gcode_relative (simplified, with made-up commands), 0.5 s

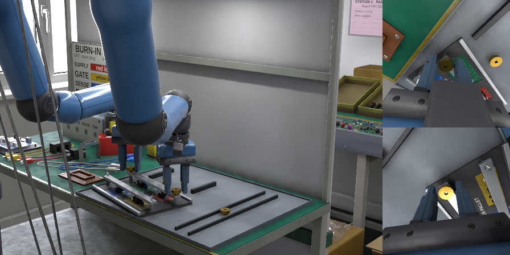R 469 37 57, 0 0 -100, -86 52 1, 34. L 510 267 56, 0 0 -100, 51 -86 0, 34. Base. Camera -534 -978 572, 70 67 -24, 69 -72 0

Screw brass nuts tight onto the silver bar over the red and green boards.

T1 G91 G1 X0.5 Y-0.4 Z0.1 A-0.1 B-0.4 C30.4 S18.9
T2 G91 G1 X0.2 Y-0.2 Z0.3 A0.0 B0.0 C30.0 S18.8
